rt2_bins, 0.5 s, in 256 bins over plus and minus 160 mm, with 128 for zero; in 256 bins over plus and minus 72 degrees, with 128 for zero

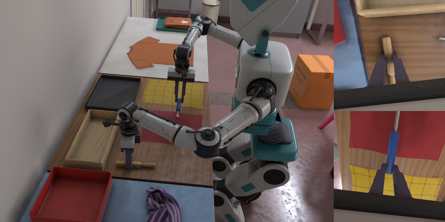R 397 -35 63, 0 -1 -100, 100 8 0, 19. L 529 414 15, 0 0 -100, 18 -98 0, 19. Base. Camera 247 1343 964, 12 -81 -58, -98 -19 5

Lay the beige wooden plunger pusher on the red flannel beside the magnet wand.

0 128 128 128 128 128 128 255 122 114 160 128 128 118 255 128 128 128
